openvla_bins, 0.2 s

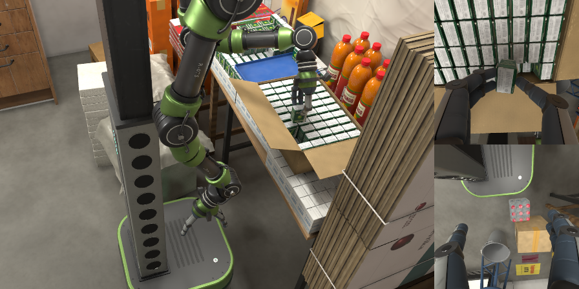R -45 288 1487, -5 69 73, 94 -20 26, 126, tips 0 -75 146, 12 74 147, -12 74 147. L 281 -125 1438, -3 69 73, 20 72 -67, 29, tips 0 23 144, 12 -23 147, -12 -24 146. Base. Camera 1976, 5 -69 -72

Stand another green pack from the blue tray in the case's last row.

128 128 128 128 128 128 255 128 128 128 128 128 128 128 128 128 125 141 118 124 117 119 29 128 128 128 128 128 128 128 128 128 128 128 128
